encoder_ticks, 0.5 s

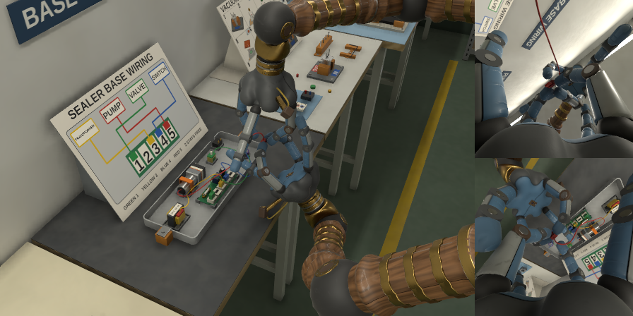R joints 30 77 -84 99 75 -96 66, 697 -60 192, 6 0 -100, 100 2 6, 23, tips 0 -21 179, 144 0 159, 0 22 179, -140 0 163. L joints 12 45 -110 69 -89 -103 29, 695 -58 183, 67 1 74, -2 100 0, 11, tips 0 16 162, 116 0 177, 0 -15 162, -116 0 177. Torso joints 405. Base. Camera 321 750 873, 37 -67 -64, -88 -48 -1
2386,2924,1090,3171,2896,951,2798,23,0,-21,179,144,0,159,0,22,179,-140,0,163,2190,2556,796,2829,1033,874,2379,11,0,16,162,116,0,177,0,-15,162,-116,0,177,405,0,0,2048

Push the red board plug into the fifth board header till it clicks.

2387,2920,1089,3175,2889,956,2801,23,0,-21,178,147,0,157,0,22,179,-146,0,157,2192,2557,794,2830,1033,875,2381,0,0,12,159,117,0,176,-1,-9,158,-117,0,177,405,0,0,2048
